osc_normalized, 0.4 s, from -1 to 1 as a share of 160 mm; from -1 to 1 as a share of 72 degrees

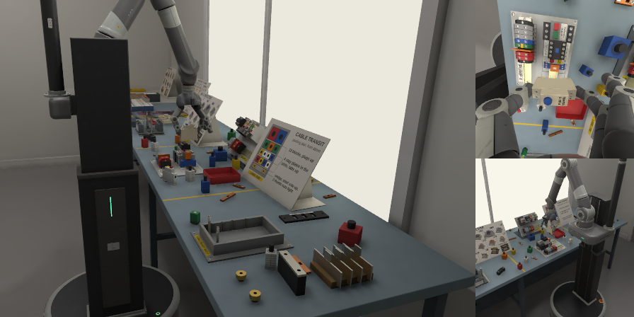R 100 -381 194, 1 0 -100, 7 -100 0, 72, tips 0 -50 176, 30 95 176, 0 46 178, -30 95 177. Base. Camera -1678 83 608, 89 -36 -29, -36 -93 3

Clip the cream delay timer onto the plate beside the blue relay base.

[-0.089, -0.012, -0.282, 0.002, -0.001, -0.032, 0.24, 0.000, 0.000, 0.000, 0.000, 0.000, 0.000, 0.000, 0.000, 0.000, 0.000, 0.000, 0.000, 0.000, 0.000, 0.000]
